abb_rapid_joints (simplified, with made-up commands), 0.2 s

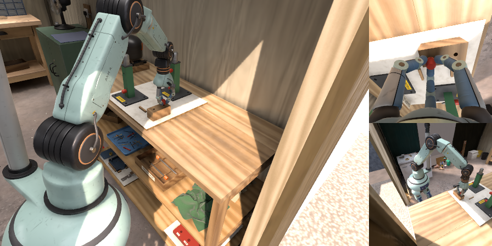R joints -14 32 88 -3 52 -110, 525 131 88, 0 0 -100, -58 82 0, 18, tips 0 -16 148, 15 9 148, -15 9 148. Torso joints 273. Base. Camera -240 -460 630, 70 43 -57, 55 -84 5
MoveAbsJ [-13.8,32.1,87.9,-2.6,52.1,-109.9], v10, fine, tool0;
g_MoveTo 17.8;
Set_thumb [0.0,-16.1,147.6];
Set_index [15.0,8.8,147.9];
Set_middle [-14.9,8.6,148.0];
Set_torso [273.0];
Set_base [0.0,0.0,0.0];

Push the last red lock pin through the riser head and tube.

g_MoveTo 0.2;
Set_thumb [0.0,5.9,133.6];
Set_index [-13.1,-7.1,125.9];
Set_middle [13.1,-7.4,126.0];
